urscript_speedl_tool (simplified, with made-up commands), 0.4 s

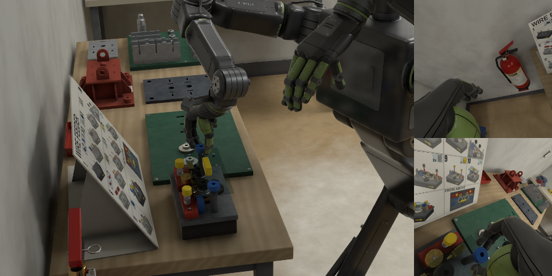R -46 771 1396, 0 100 0, -57 0 82, 31, tips 15 24 124, 24 69 125, 7 69 125, -10 41 65, -22 40 58. L 170 488 1065, 0 100 0, 85 0 53, 96, tips 15 12 123, 21 -106 124, 4 -106 125, -13 -107 122, -28 -104 102. Base. Camera 1766, -2 47 88, 100 4 0

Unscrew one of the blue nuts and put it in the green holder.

right: speedl(in_tool([0.001, 0.006, 0.001, 0.02, -0.01, 2.13]), a=5)
right: rq_move(173)
right: set_thumb([0.000, 0.000, 0.000])
right: set_index([0.000, 0.000, 0.000])
right: set_middle([0.000, 0.000, 0.000])
right: set_ring([0.000, 0.000, 0.003])
right: set_little([0.002, -0.001, 0.004])
left: speedl(in_tool([0.001, -0.001, 0.000, 0.00, 0.00, 0.00]), a=5)
left: rq_move(0)
left: set_thumb([0.000, 0.000, 0.000])
left: set_index([0.000, 0.000, 0.000])
left: set_middle([0.000, 0.000, 0.000])
left: set_ring([0.000, 0.000, 0.000])
left: set_little([0.000, 0.000, 0.000])
set_base([0.000, 0.000, 0.000])
